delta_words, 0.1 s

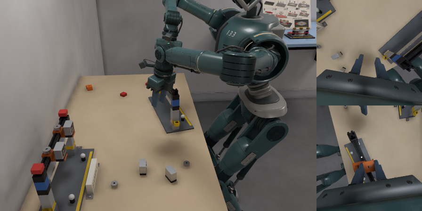R 24 479 1139, -16 95 -26, -98 -18 -8, 28. L -5 537 944, -14 98 12, 66 0 75, 34. Base. Camera 734, -1 51 86, 100 1 0

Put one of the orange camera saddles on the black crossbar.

R right 19 down 21 near 20 ccw 9 close 28 L right 0
